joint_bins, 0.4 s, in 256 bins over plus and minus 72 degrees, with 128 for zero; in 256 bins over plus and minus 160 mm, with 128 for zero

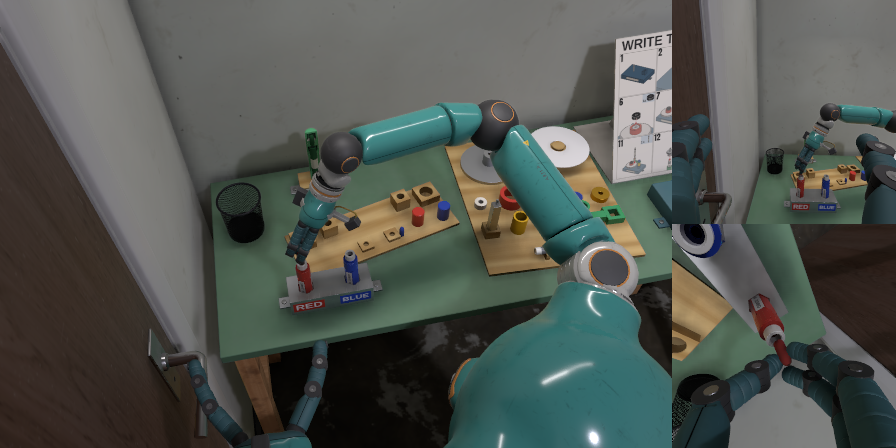R joints 129 54 -78 90 111 -69 -48, 552 14 166, 18 42 -89, -43 85 31, 1, tips 0 -10 146, 12 11 148, -12 5 145. L joints -15 75 99 134 -55 41 -86, 317 295 428, 77 -63 11, -63 -78 -3, 126, tips 0 75 145, 12 -74 147, -12 -74 147. Torso joints 402. Base. Camera 11 456 1068, 45 -46 -77, -76 -65 -6

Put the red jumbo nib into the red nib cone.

126 129 128 131 126 131 129 0 128 128 128 128 128 128 128 128 128 128 128 128 128 128 128 128 255 128 128 128 128 128 128 128 128 128 128 128 128 128
